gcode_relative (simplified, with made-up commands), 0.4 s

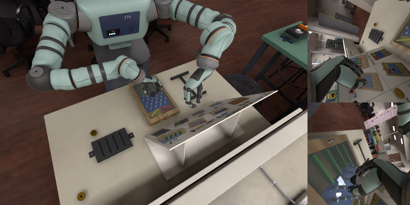R 449 55 51, 36 7 -93, -12 99 2, 37, tips 13 14 105, 18 64 106, 4 64 105. L 650 125 225, 46 12 -88, -26 96 0, 14, tips 12 -26 105, 18 -52 105, 4 -52 105. Base. Camera 868 -126 653, -51 23 -83, 35 93 4

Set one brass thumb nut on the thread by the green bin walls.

T1 G91 G1 X-0.2 Y-0.3 Z9.6 A0.0 B0.0 C0.0 S37.0
T2 G91 G1 X0.0 Y0.0 Z0.0 A0.0 B0.0 C0.0 S13.2
